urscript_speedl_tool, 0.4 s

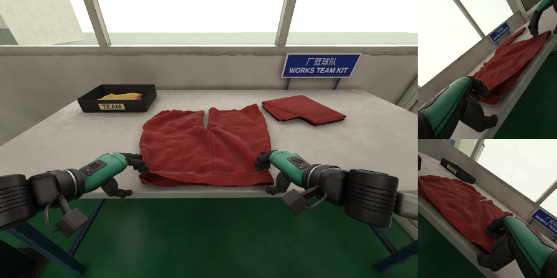R 149 343 290, -20 93 32, -24 -36 90, 48, tips 15 15 124, 21 78 125, 4 78 125, -13 78 122, -27 80 109. L -195 346 282, 20 91 36, -42 41 -81, 47, tips 15 -15 124, 21 -78 125, 4 -78 125, -12 -78 122, -27 -80 109. Base. Head 0 20. Camera 1177, 0 59 81, 100 0 0

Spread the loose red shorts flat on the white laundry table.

speedl(in_tool([-0.002, -0.025, -0.043, 0.16, 0.00, 0.03]), a=5) # right
rq_move(128) # right
set_thumb([0.000, 0.000, 0.000]) # right
set_index([0.000, 0.000, 0.000]) # right
set_middle([0.000, 0.000, 0.000]) # right
set_ring([0.000, 0.000, 0.000]) # right
set_little([0.000, 0.000, 0.000]) # right
speedl(in_tool([-0.027, 0.013, -0.050, -0.14, 0.00, -0.03]), a=5) # left
rq_move(128) # left
set_thumb([0.000, 0.000, 0.000]) # left
set_index([0.000, 0.000, 0.000]) # left
set_middle([0.000, 0.000, 0.000]) # left
set_ring([0.000, 0.000, 0.000]) # left
set_little([0.000, 0.000, 0.000]) # left
set_base([0.000, 0.000, 0.000])
set_head([0.00, 0.00])
